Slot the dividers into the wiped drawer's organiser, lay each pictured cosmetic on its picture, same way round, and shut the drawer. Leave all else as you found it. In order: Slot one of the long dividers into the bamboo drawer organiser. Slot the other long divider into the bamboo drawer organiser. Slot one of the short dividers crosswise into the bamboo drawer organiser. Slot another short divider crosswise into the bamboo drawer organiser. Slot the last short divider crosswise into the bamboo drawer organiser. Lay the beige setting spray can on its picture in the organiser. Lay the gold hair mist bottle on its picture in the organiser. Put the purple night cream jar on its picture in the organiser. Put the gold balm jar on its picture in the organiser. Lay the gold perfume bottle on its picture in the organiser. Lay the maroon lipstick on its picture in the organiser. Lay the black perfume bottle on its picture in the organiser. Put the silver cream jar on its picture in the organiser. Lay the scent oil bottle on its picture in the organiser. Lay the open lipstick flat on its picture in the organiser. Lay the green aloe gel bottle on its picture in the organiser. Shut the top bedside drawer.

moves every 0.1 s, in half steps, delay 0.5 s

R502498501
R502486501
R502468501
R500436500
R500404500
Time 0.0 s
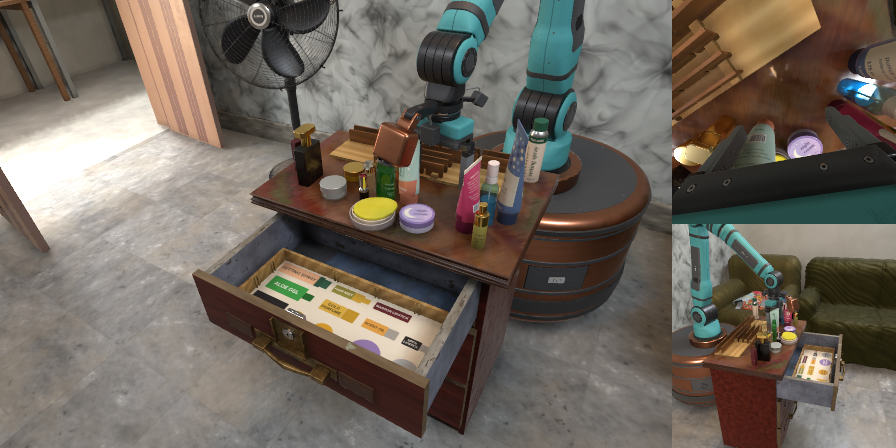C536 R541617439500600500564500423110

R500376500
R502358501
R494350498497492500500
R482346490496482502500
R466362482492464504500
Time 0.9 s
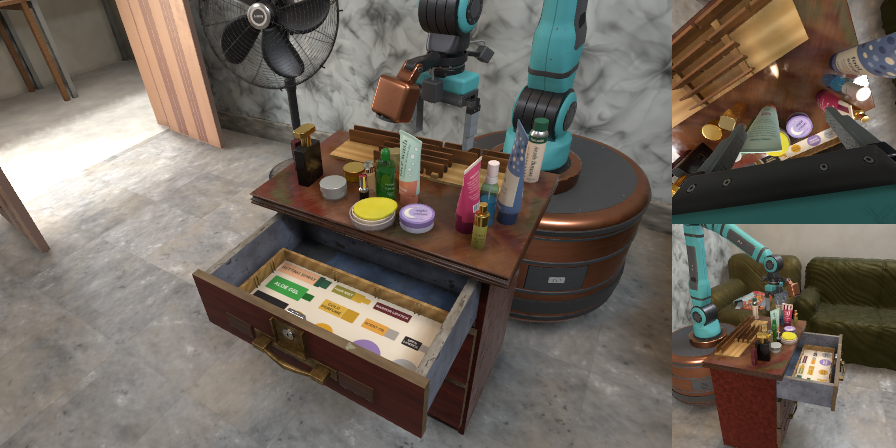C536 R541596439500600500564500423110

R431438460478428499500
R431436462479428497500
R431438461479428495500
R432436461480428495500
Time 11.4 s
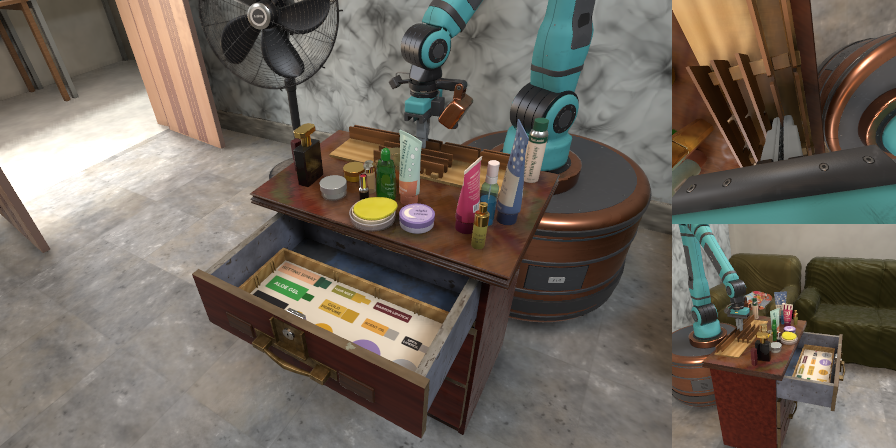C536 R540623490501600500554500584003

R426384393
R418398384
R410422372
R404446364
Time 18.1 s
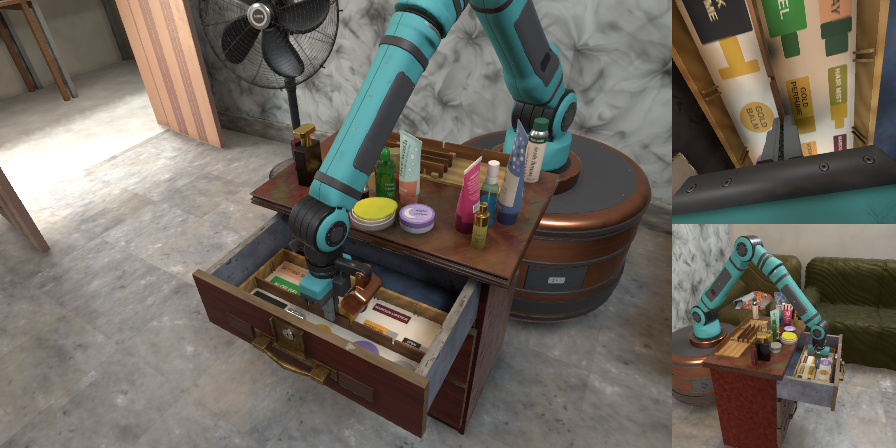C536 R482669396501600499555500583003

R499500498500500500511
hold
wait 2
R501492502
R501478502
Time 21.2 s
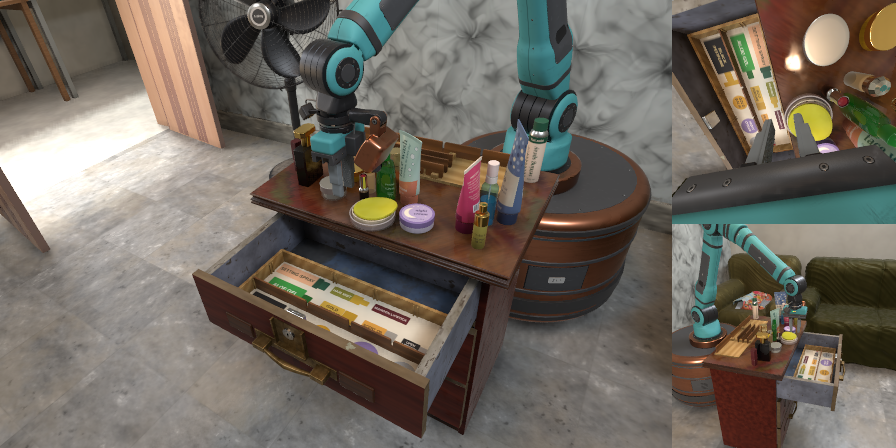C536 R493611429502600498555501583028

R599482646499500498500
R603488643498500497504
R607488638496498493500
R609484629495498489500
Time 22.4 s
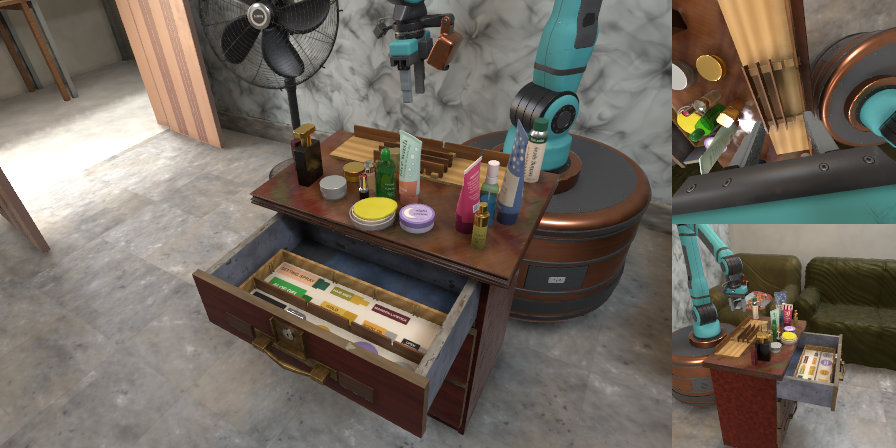C536 R536593491509599493555501584055

hold
hold
hold
hold
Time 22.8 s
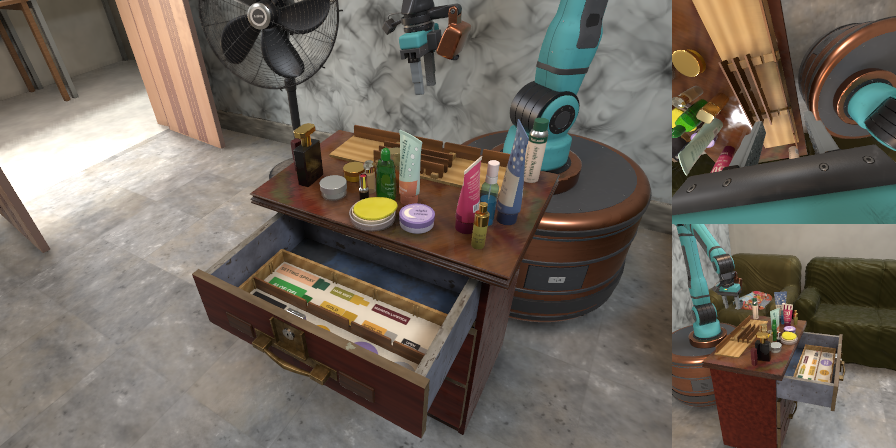C536 R542592497514599490555500584055

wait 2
R501516502500500500492
R501540502500500500470
R500576500
R500604500500500500489
R500622500
R501626502
R501612502
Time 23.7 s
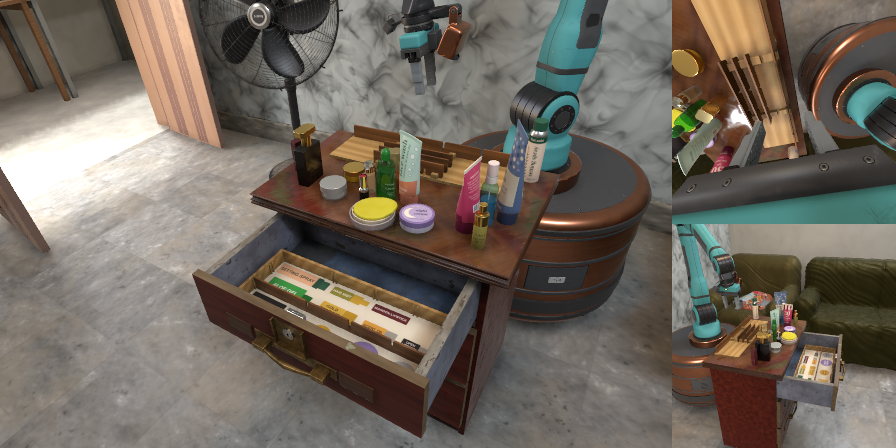C536 R543592497514599491555500584055

R501594502
R501568502
R501548502
R503528501
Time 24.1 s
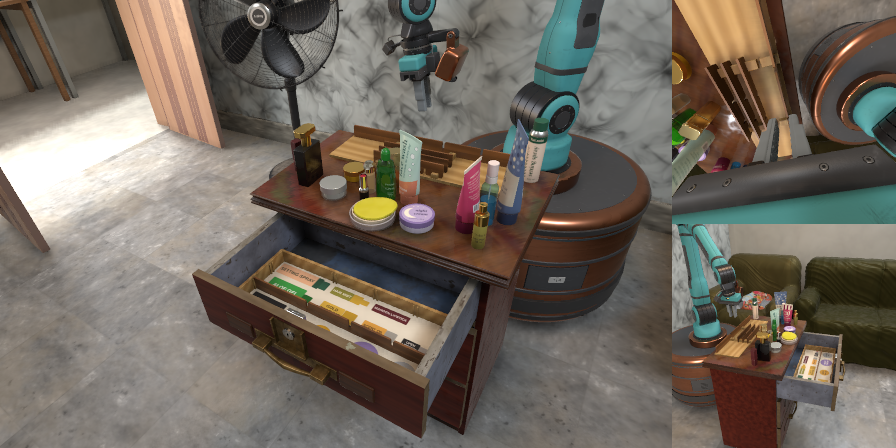C536 R542606497515599491555500584016

hold
hold
R500500500500498500484
hold
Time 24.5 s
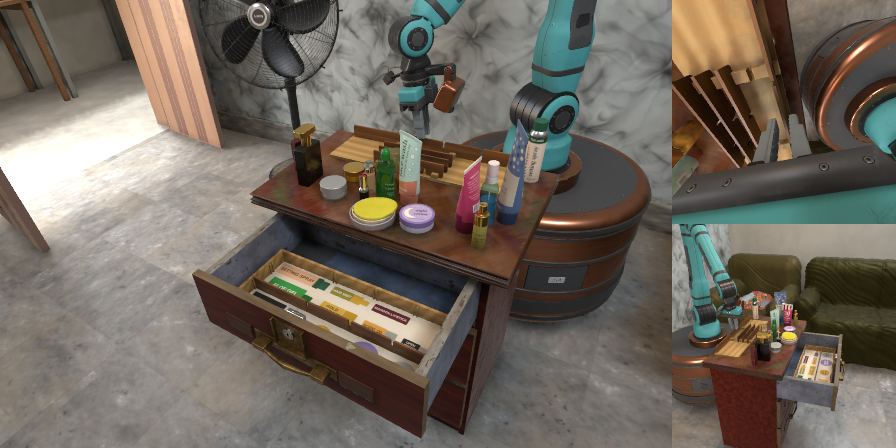C536 R542622497514599491555500584016

hold
hold
R503498501
hold
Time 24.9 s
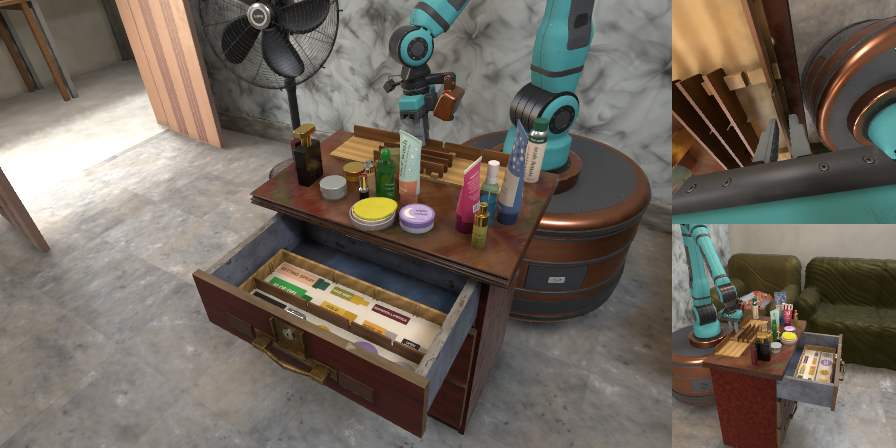C536 R542626497514599491555500584016

hold
R501480502
R500460500
R499434498
R496414491
R486392474
R470376450
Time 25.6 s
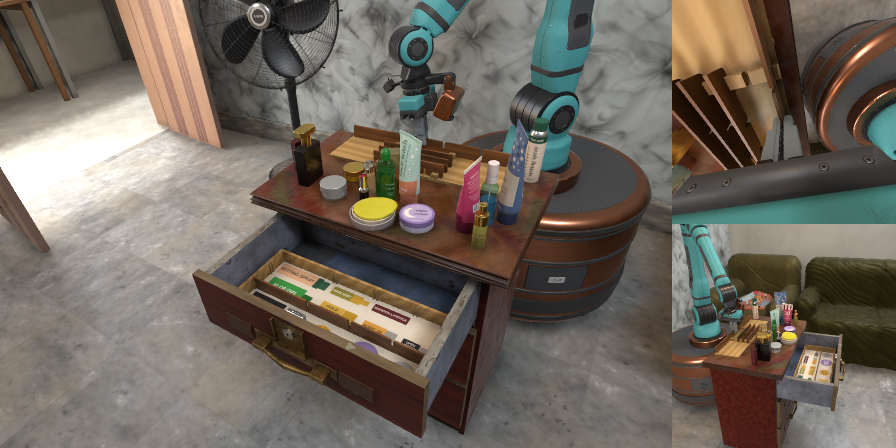C536 R542626497514599491554500584003

R455370427
R445376410
R433390396
R426406384
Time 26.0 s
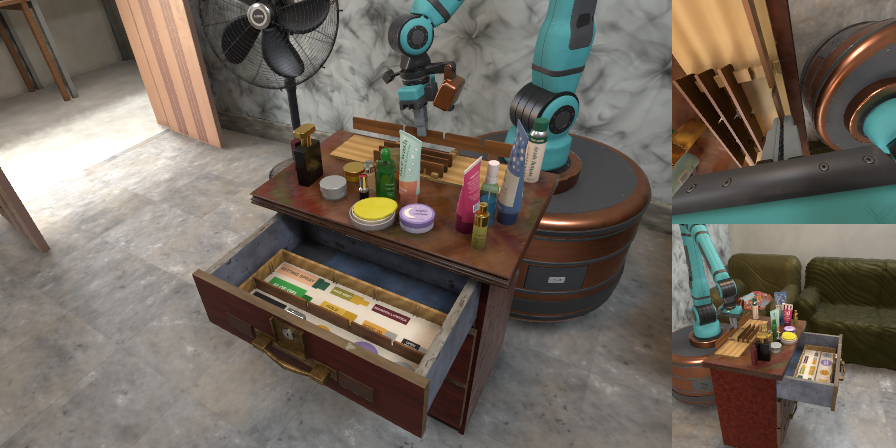C536 R542619496514599491554500584003

R417426375500502500500
R412444366
R409462361500500500500
R407478360
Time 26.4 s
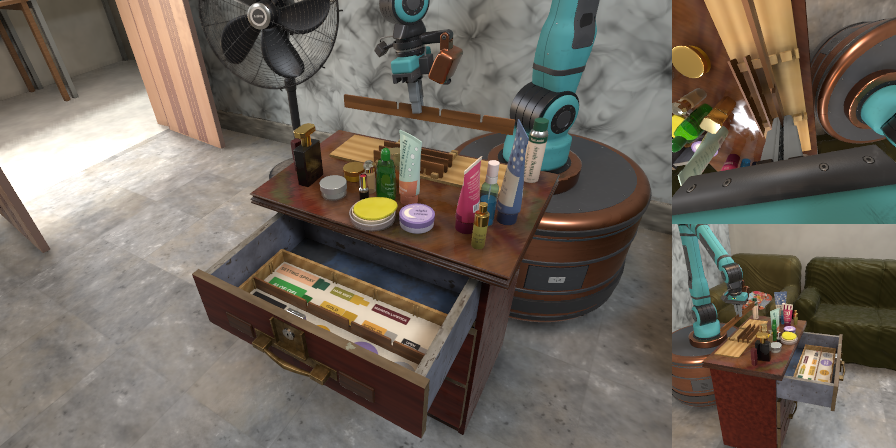C536 R536599487514599491554500584003

R406492359
R406506358
R409522359
R412538364
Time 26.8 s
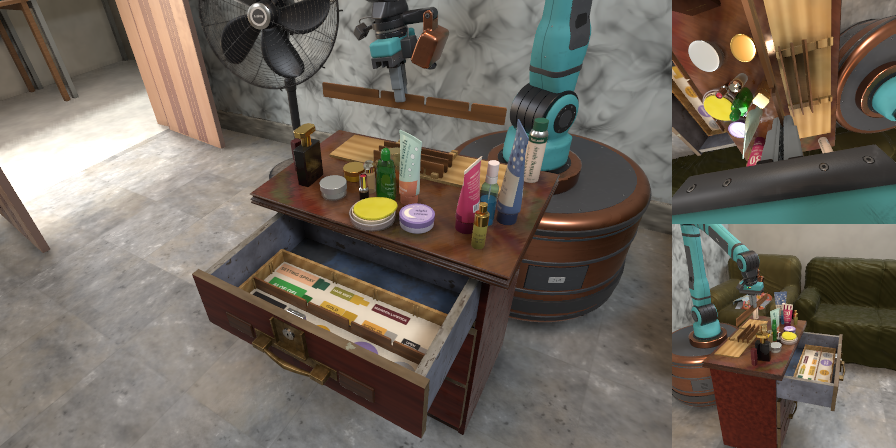C536 R524586468515599492554499584003

R418562369
R425582379
R435608395500500500500
R447628410
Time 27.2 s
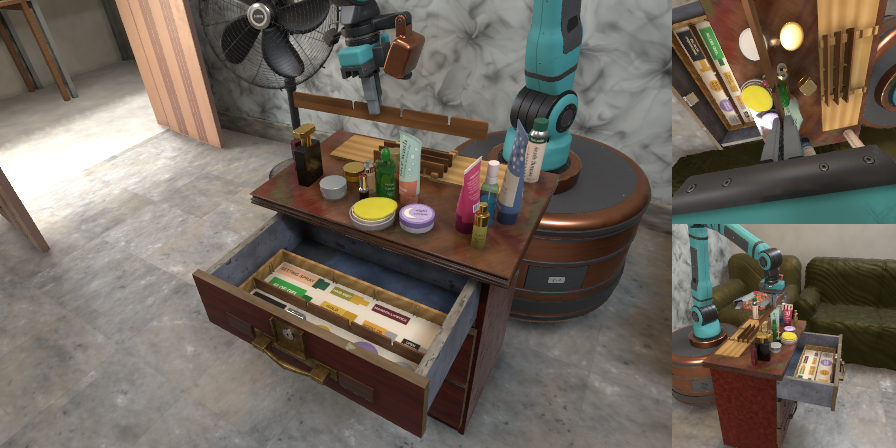C536 R509584446515599492554498584003

R460646431
R474656448
R486662464
R495666477
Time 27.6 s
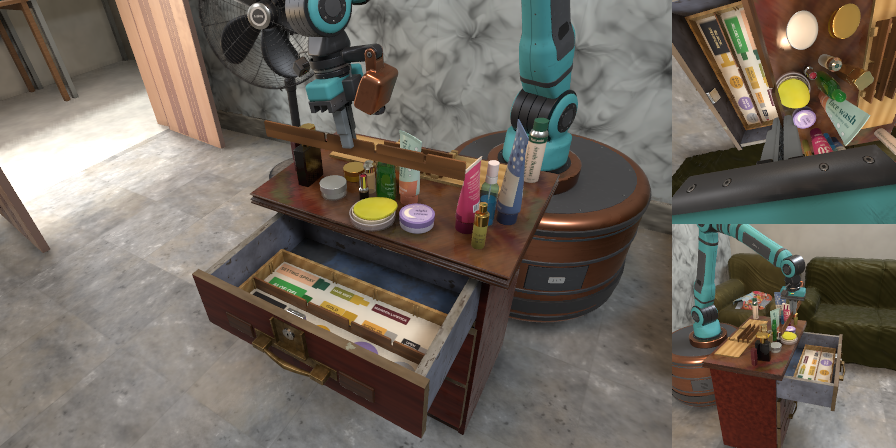C536 R495592425515599492554498584003

R501666487
R506660494
R505640497500500500500
R506618498
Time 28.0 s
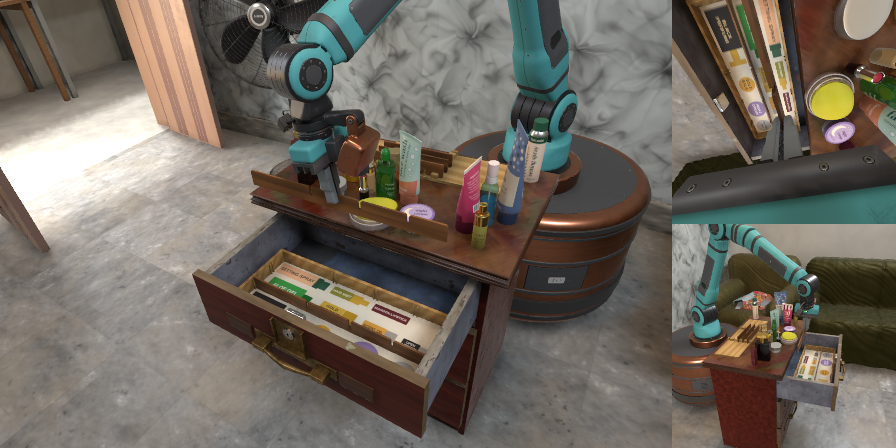C536 R488613412515599493554498584003

R503586498
R504558500
R503530501
R503512501
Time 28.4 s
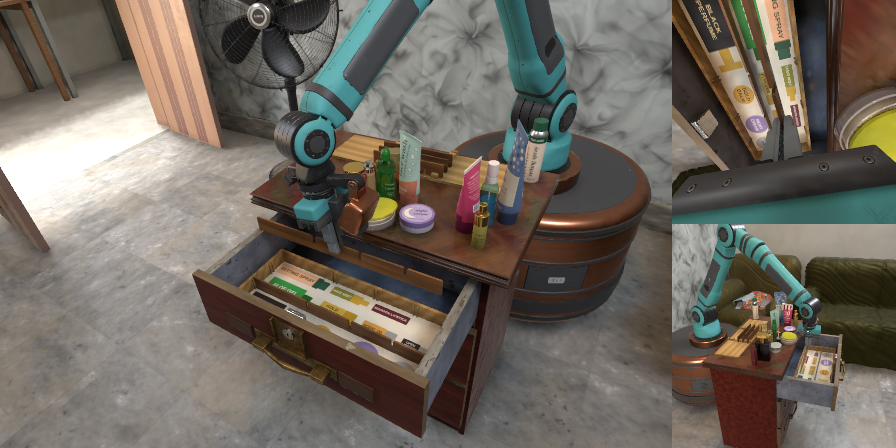C536 R487639409515599493554498584003

hold
hold
hold
hold
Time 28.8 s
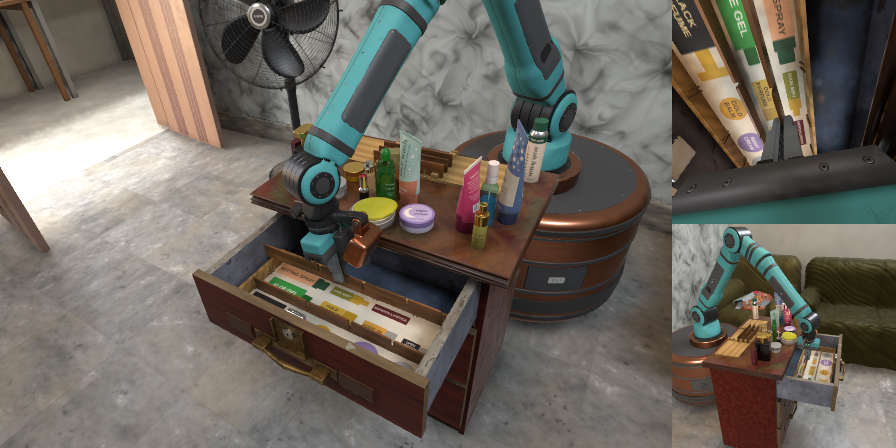C536 R488655409515599493554498584003

hold
hold
hold
hold
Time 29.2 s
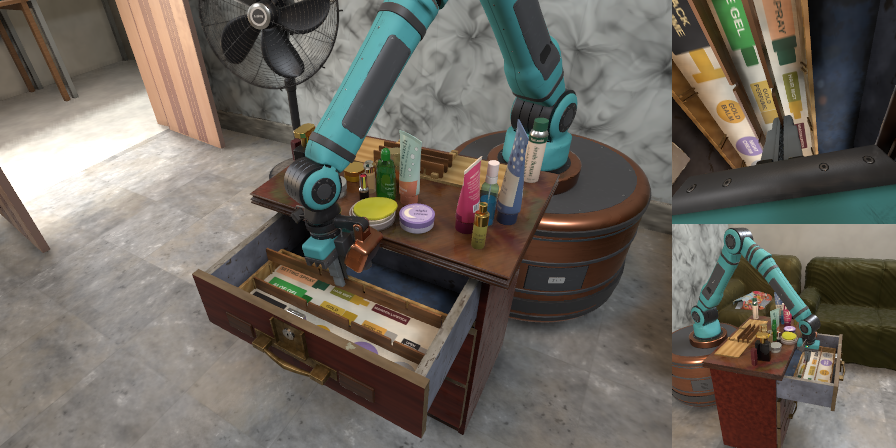C536 R488658409515599493554498584003

hold
R498498501500502500500
R497500502
R497504502501504502500
R498506501
R500508500
R500508500
R503508501
hold
R504504499
R503504498
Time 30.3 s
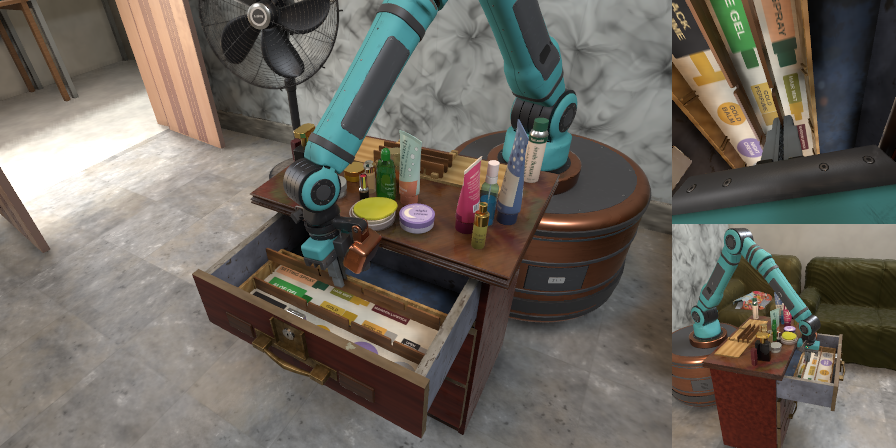C536 R487659409515599493555498583003

R503506498
R502508499499500498500
R501510502
R499512503
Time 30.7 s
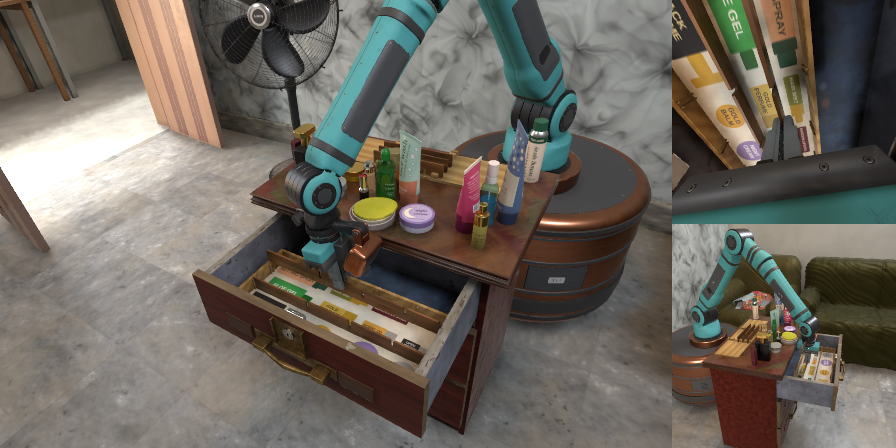C536 R487660409515599493556498583003

R499514503500500500500
R501516502
R501516502
R501516502
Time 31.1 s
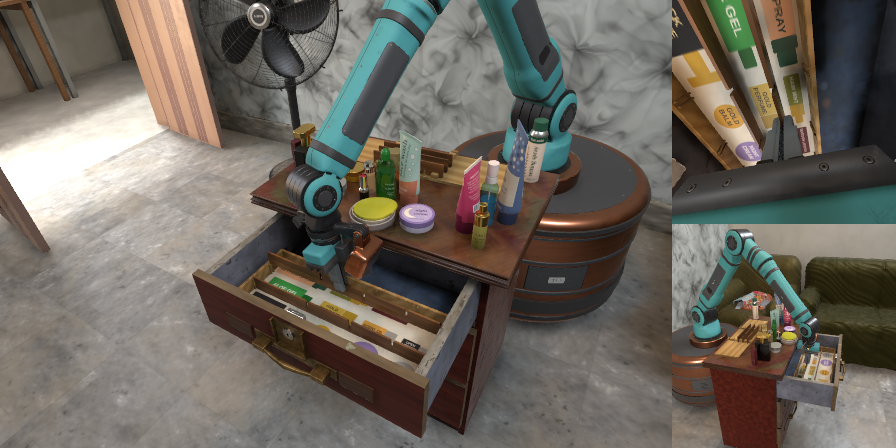C536 R488661408515599493555498583003

R500516500
R500516500
R501516502
R501516502
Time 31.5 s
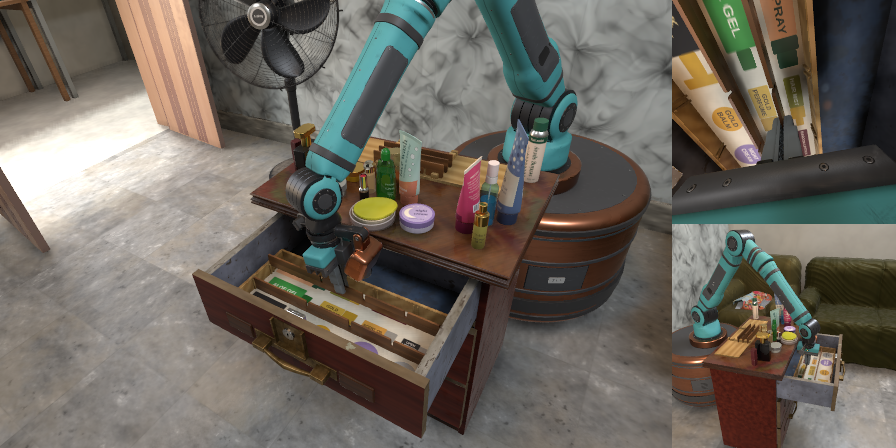C536 R488663409515599493555498583003

R501516502
R501516502
R501516502
hold
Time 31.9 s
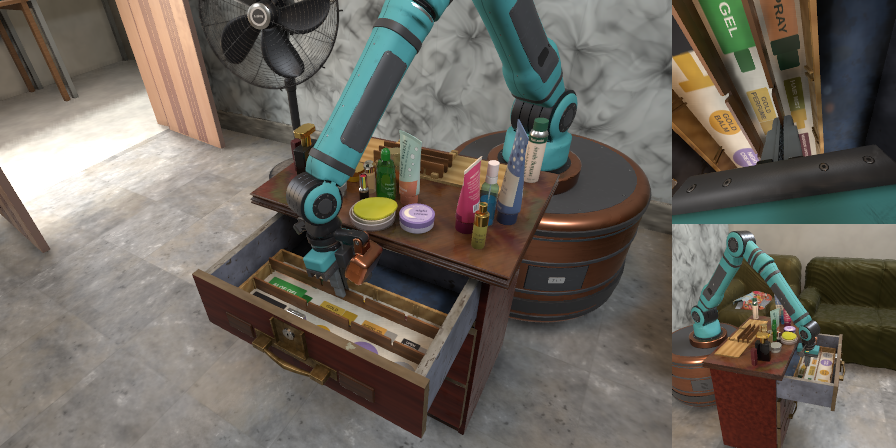C536 R488666409515599493555498583003

hold
hold
R501502502
R501500502500500500511
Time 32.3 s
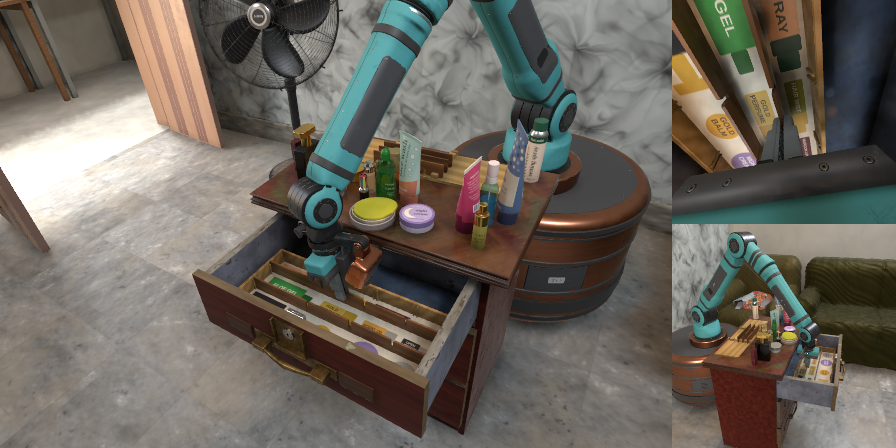C536 R488668409515599493555498583003

hold
hold
hold
R500492500
R500478500
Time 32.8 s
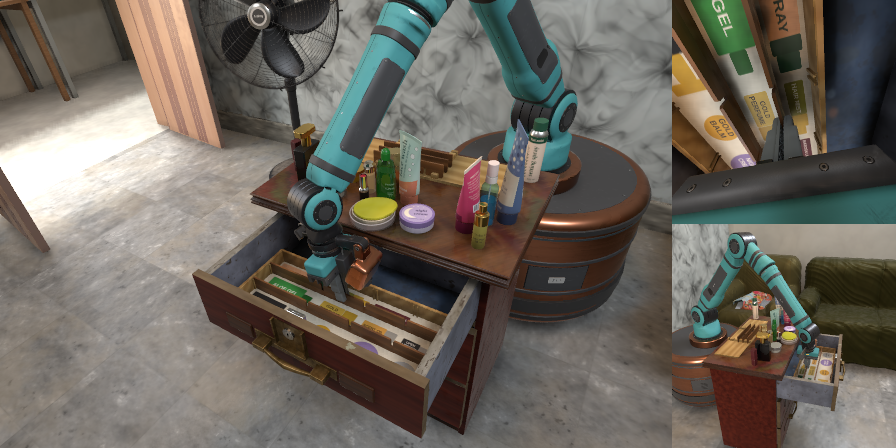C536 R488669409516598493555498583003

R500462500
R500452500
R500454500
R500468500
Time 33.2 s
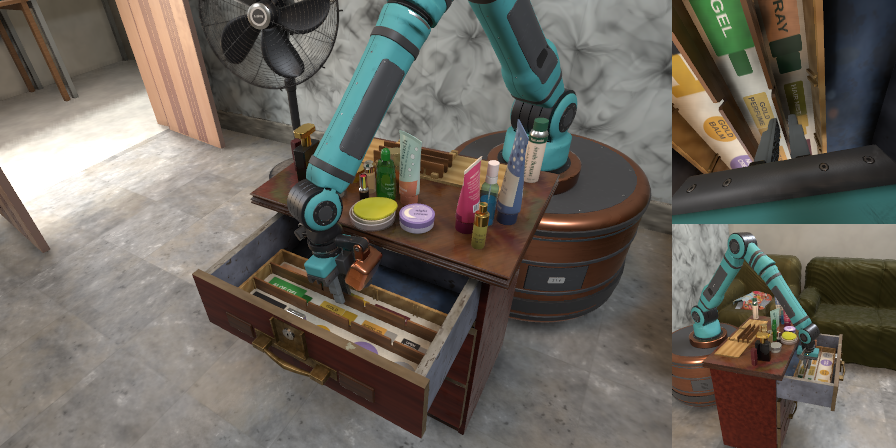C536 R488669409516598493555497583014

hold
hold
hold
hold
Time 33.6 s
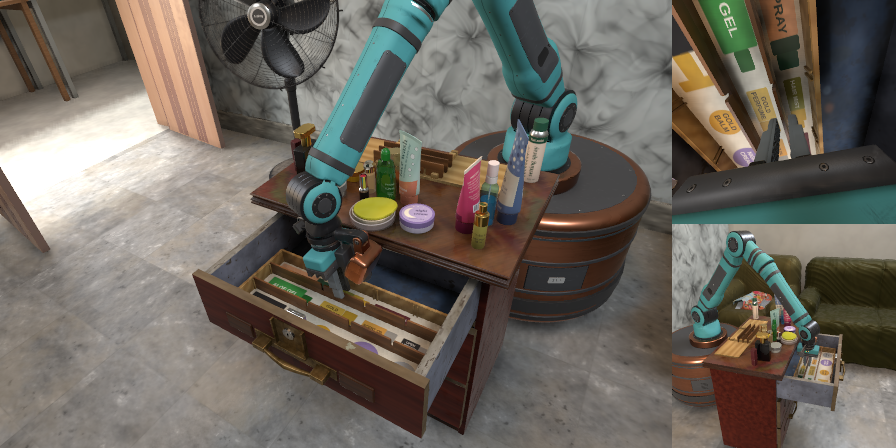C536 R488665409516598493555498583014

R500478500500502500500
R500456500500504500500
R501416502500508500500
R504384502500512500500
R505354504500518500500
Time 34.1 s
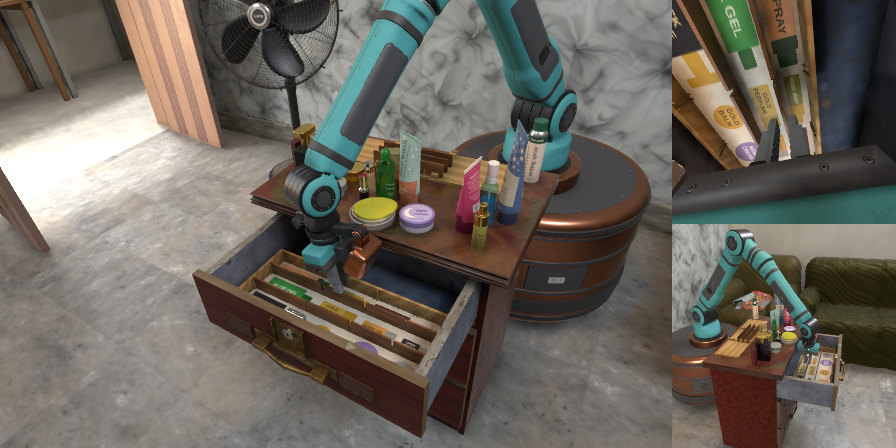C536 R487662409516598493555497583014

R507336507500524500503
R510328513500532500500
R512326518501540502500
R517328525501550502500
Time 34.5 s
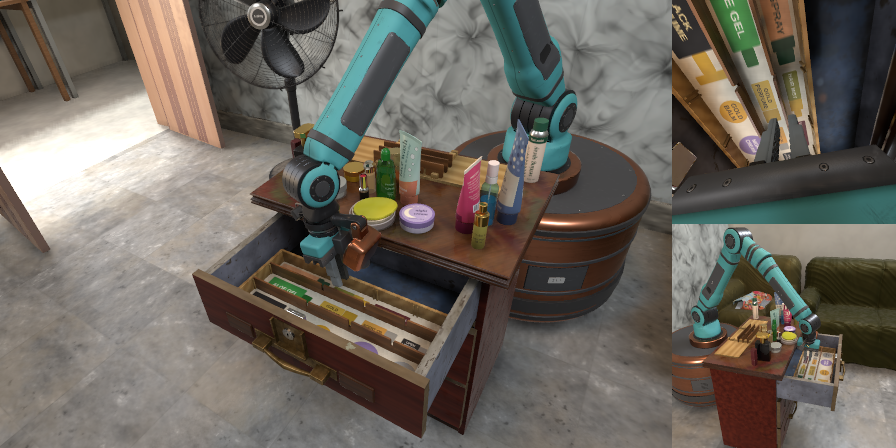C536 R487655409515598492557497582014

R524334533503558503505
R528350541503568503500
R531370546505572504500
R532398551505576503500
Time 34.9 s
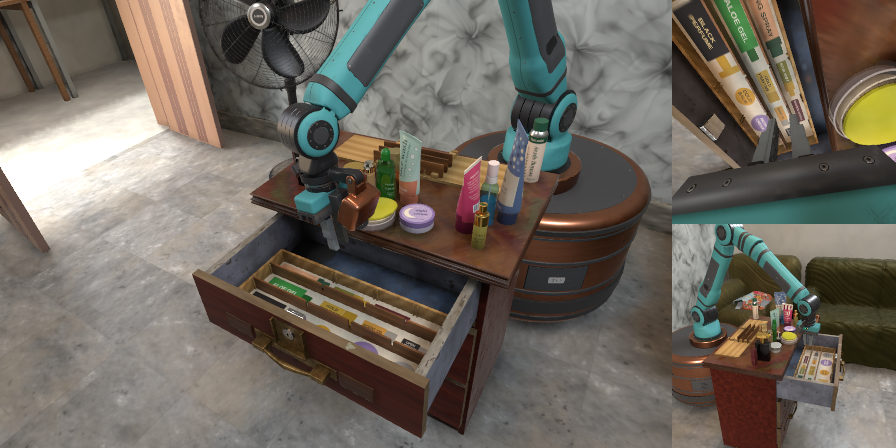C536 R488630410514598490568497573017

R535420552505578503506
R536440553506578500500
R536456556508578500503
R537472557508578499500
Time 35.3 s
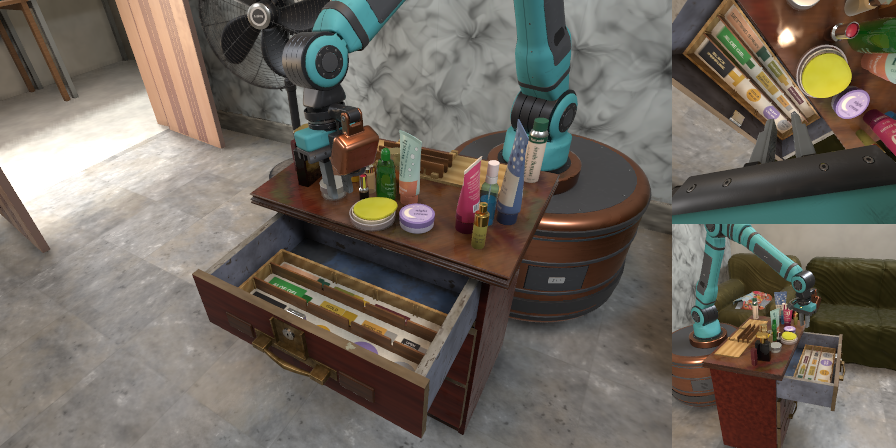C536 R492604415509599488588498548022

R539482557508578500503
R539490559508578499500
R540494558508578498503
R539496559508578498500
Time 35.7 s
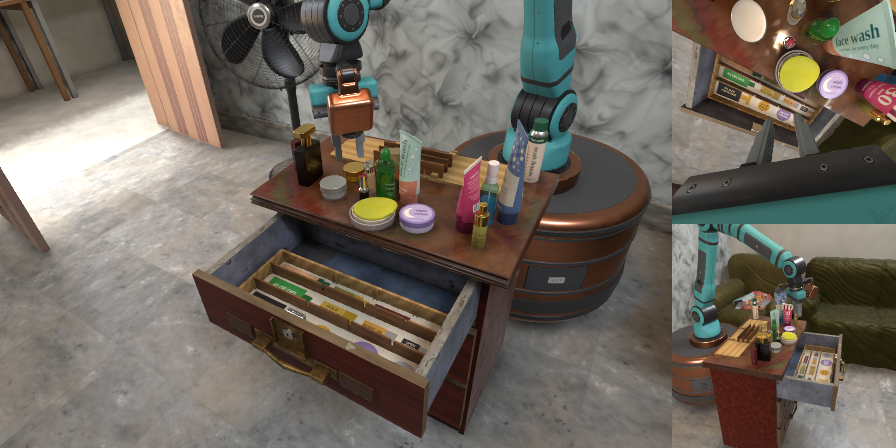C536 R497592423503599488600498508031

R540496559507578497503
R540496560507576496500
R542496559507576495503
R542496556506576495500
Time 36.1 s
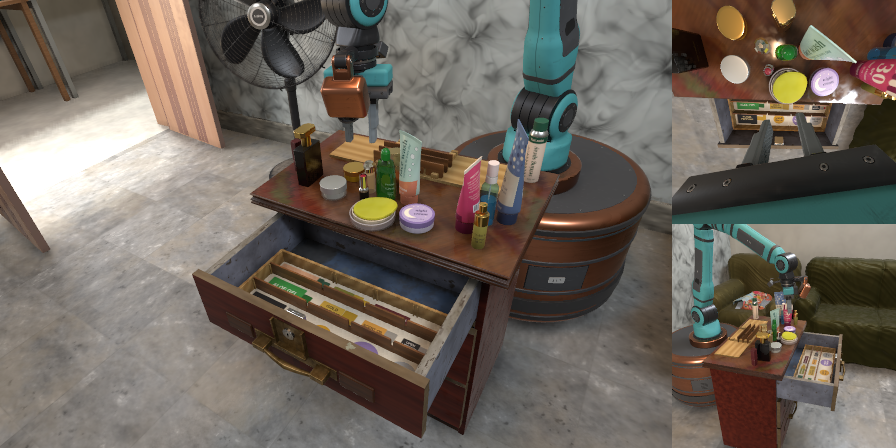C536 R502589431500600492596498471034

R542496558505578494504
R541496558505578494500
R542496559504578493503
R542496558503578493500
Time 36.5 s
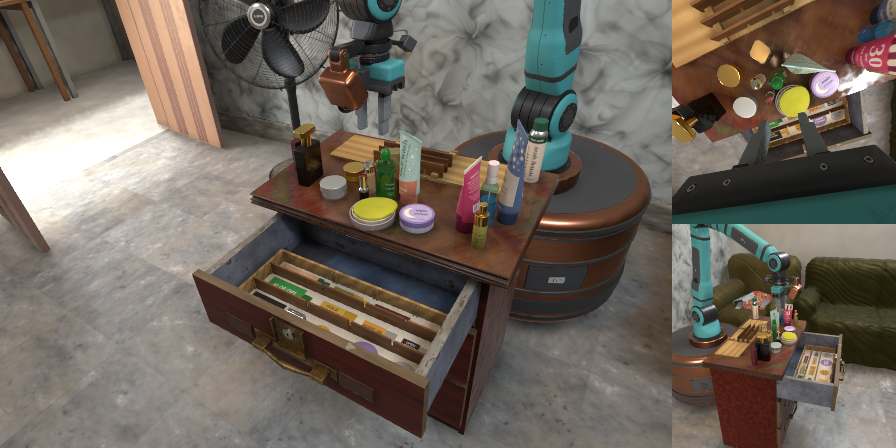C536 R509589441499600496572498430043

R543496556503578492503
R543496556502578492500
R543498555501578492500
R544510556500576494500
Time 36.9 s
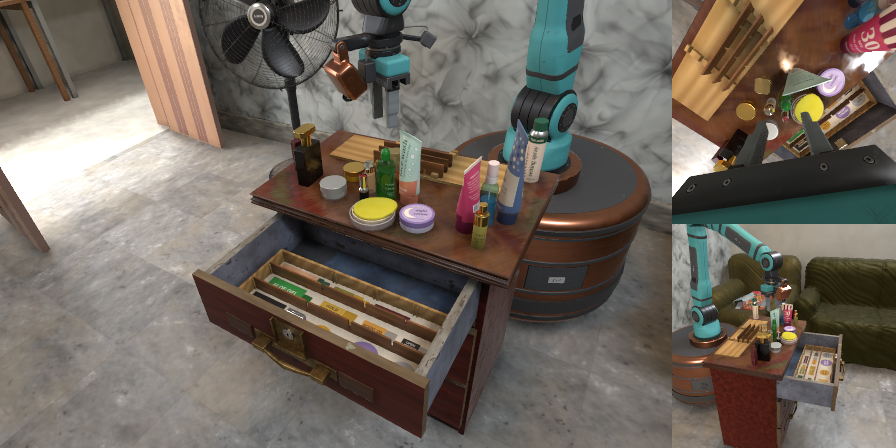C536 R514589449501600499541499409047

R544526555499572494503
R545548554499564496500
R540564546499552496500
R533562536501536497500
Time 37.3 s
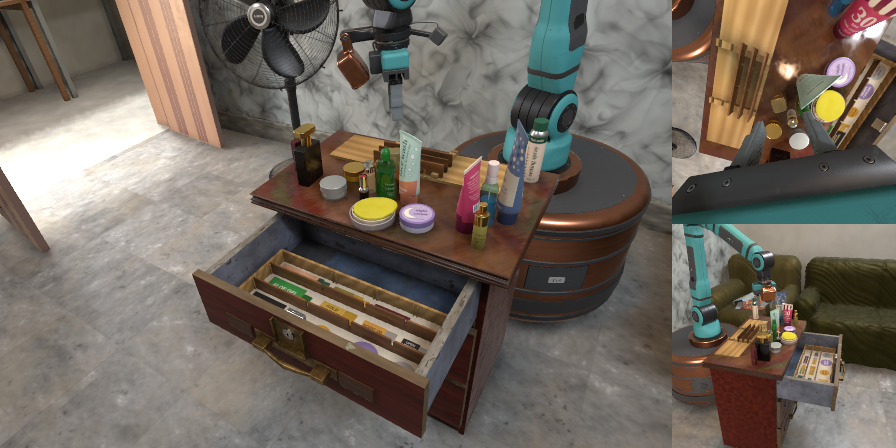C536 R521588459505600499494499400053

R524550524501522497500
hold
hold
R504502502
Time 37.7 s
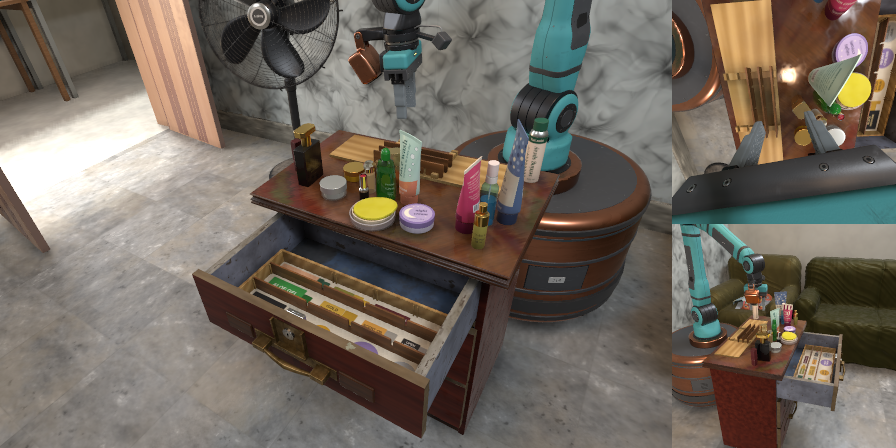C536 R528593467507600496457499410056

hold
hold
hold
hold
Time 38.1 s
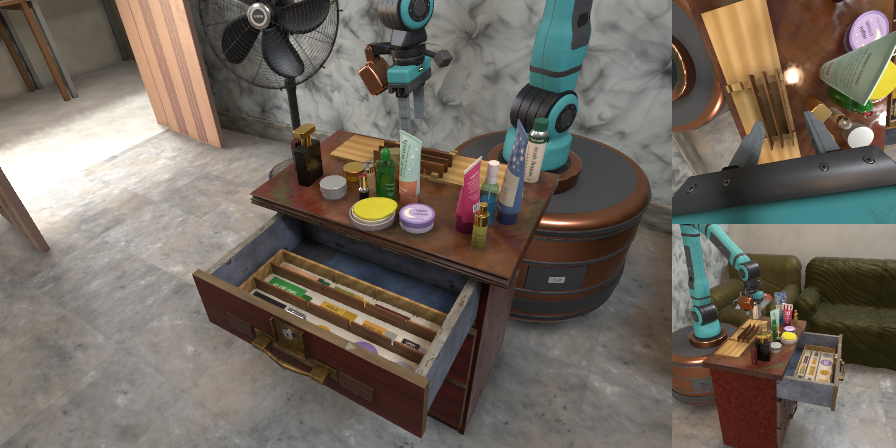C536 R532601471508600495445500416056

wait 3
R500512500500500500486
R501528502498500501463
R501556502
R501576502499500503482
R501588502
R503590501
R503580501
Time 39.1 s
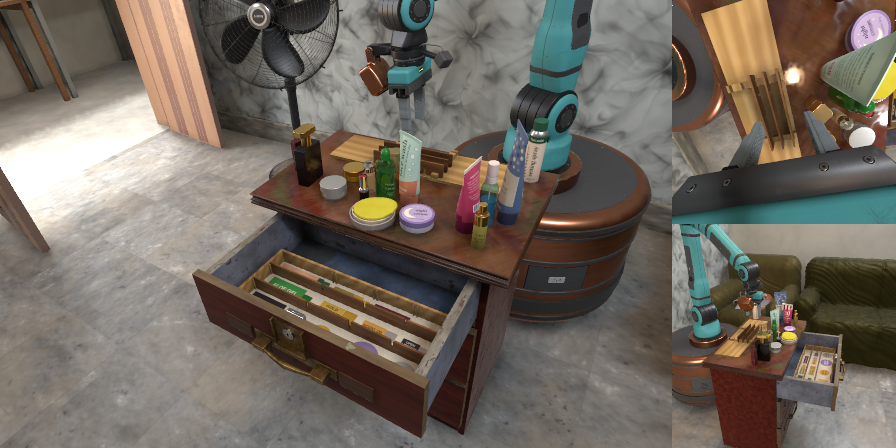C536 R532601471508600495445500416056

R503566501
R501548502
R501534502
R500520500
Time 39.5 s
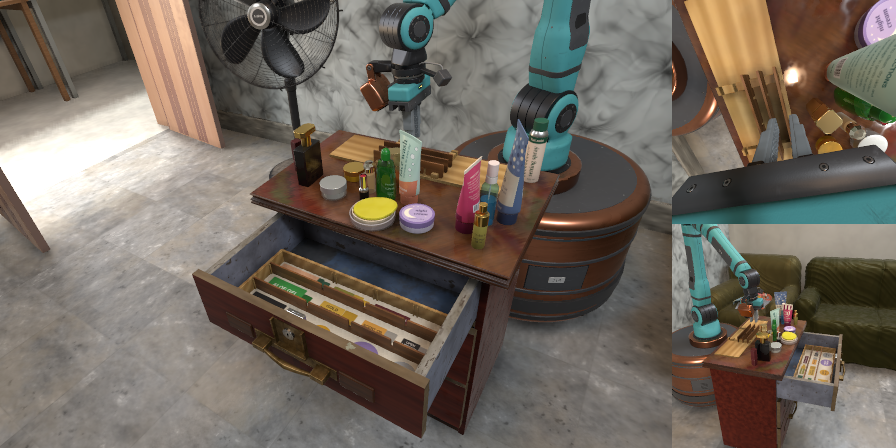C536 R532612471507600495445500416017

hold
hold
R501498502500500500484
hold
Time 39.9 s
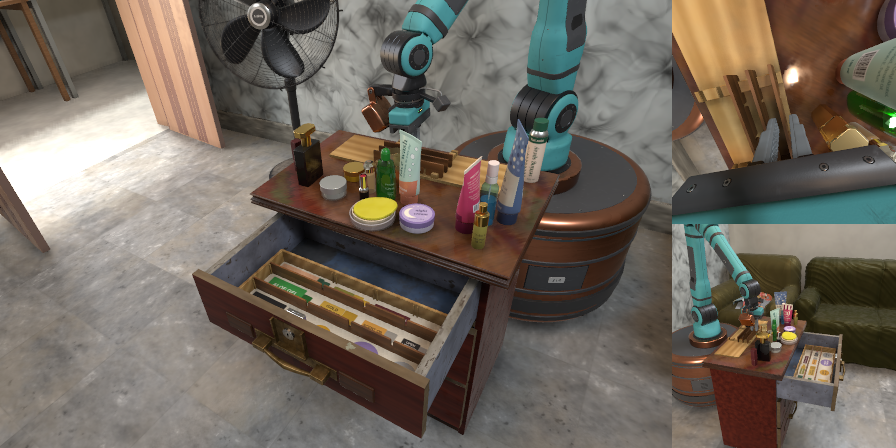C536 R532623471507600495445500416017

hold
hold
hold
hold
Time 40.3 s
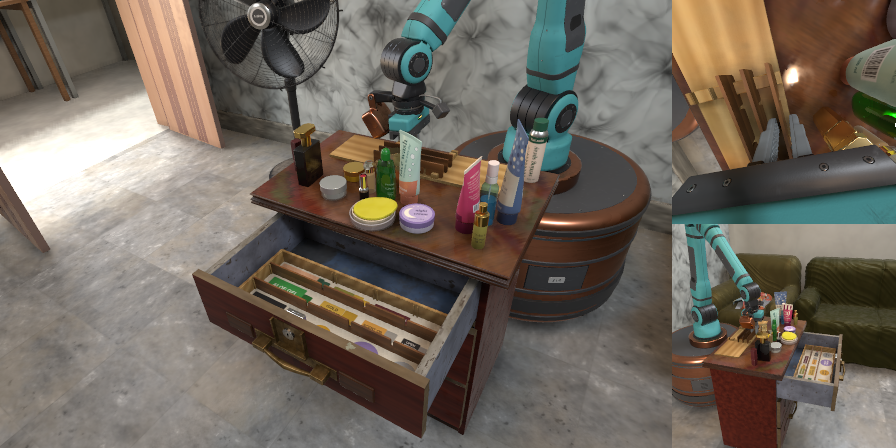C536 R532627471507600495445500416017

R502480499
R500460500
R500432500
R494410499500496500500
R480386491500486500500
R463366483500474500500
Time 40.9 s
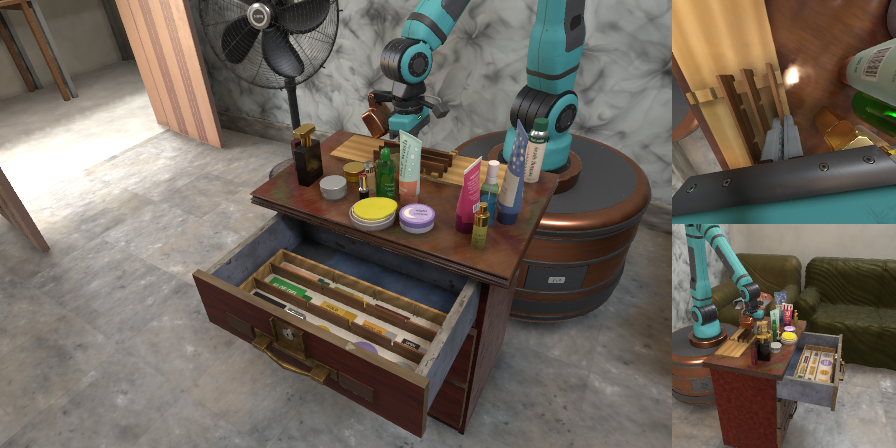C536 R532626471507600495445500416003

R444358467500462500500
R429360453500452500500
R416376432500444500500
R405398415500438500500
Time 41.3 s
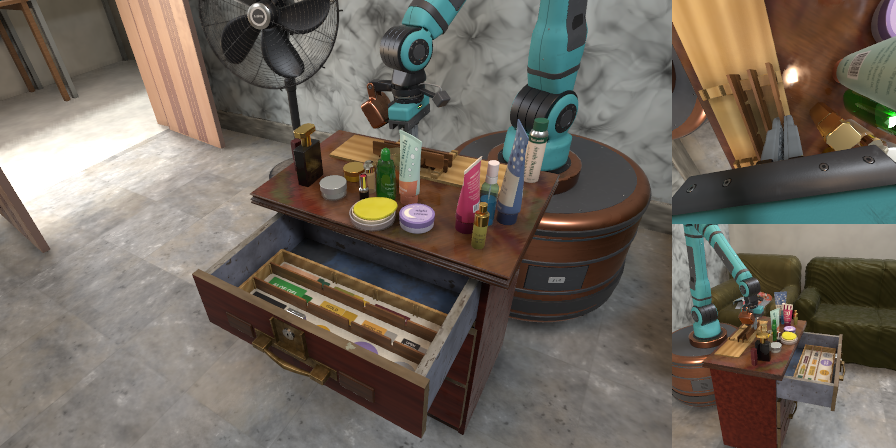C536 R532619471507600495446500416003

R397426395500436500500
R391452383500434500500
R391476373500434500500
R391496371500434500500
